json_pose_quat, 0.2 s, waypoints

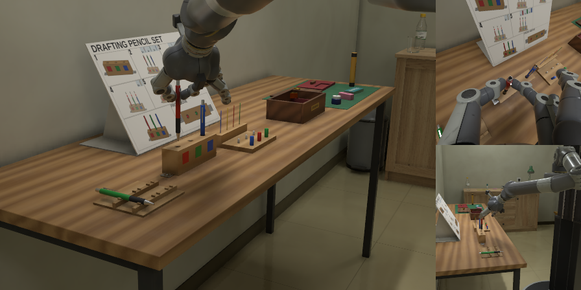R 503 -275 181, 28 -69 -67, -90 -43 7, 6, tips 0 -16 176, 30 103 172, 0 14 178, -30 103 172. Base. Camera 361 893 417, 5 -96 -29, -100 -5 1
{"arm": {"position": [0.503, -0.275, 0.181], "rotation": [0.241, 0.781, -0.475, 0.327], "gripper": 0.006, "thumb": [0.000, -0.016, 0.176], "index": [0.030, 0.103, 0.172], "middle": [0.000, 0.014, 0.178], "ring": [-0.030, 0.103, 0.172]}, "base": [0.000, 0.000, 0.000]}

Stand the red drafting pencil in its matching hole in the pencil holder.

{"arm": {"position": [0.504, -0.275, 0.179], "gripper": 0.000, "thumb": [0.000, -0.013, 0.174], "index": [0.030, 0.105, 0.171], "middle": [0.000, 0.009, 0.177], "ring": [-0.030, 0.105, 0.171]}}
